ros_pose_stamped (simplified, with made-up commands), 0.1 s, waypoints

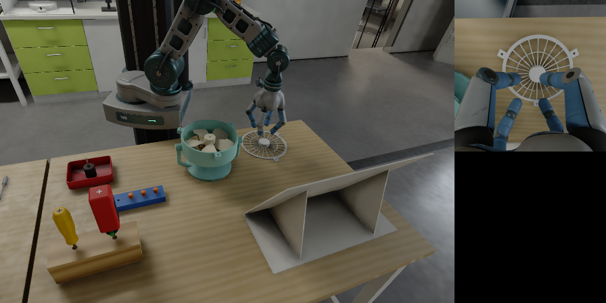R 162 514 91, 0 -1 -100, 35 94 -1, 51, tips 0 -35 157, 35 0 157, 0 35 158, -35 0 157. Base. Camera 1036 395 654, -78 -1 -62, -7 99 8
pose: {position: {x: 0.1616, y: 0.5141, z: 0.0912}, orientation: {x: -0.178, y: -0.984, z: 0.006, w: 0.000}}
gripper: {position: 0.0513}
thumb: {thumb_x: 0.0000, thumb_y: -0.0350, thumb_z: 0.1570}
index: {index_x: 0.0354, index_y: 0.0000, index_z: 0.1574}
middle: {middle_x: 0.0000, middle_y: 0.0353, middle_z: 0.1575}
ring: {ring_x: -0.0351, ring_y: 0.0000, ring_z: 0.1572}
base: {forward: 0.0000, left: 0.0000, turn_left: 0.000}

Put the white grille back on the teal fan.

pose: {position: {x: 0.1512, y: 0.5279, z: 0.0710}, orientation: {x: -0.174, y: -0.985, z: 0.001, w: -0.001}}
gripper: {position: 0.0510}
index: {index_x: 0.0352, index_y: 0.0000, index_z: 0.1573}
middle: {middle_x: 0.0000, middle_y: 0.0351, middle_z: 0.1574}
ring: {ring_x: -0.0347, ring_y: 0.0000, ring_z: 0.1571}
base: {forward: 0.0001, left: 0.0002, turn_left: 0.000}
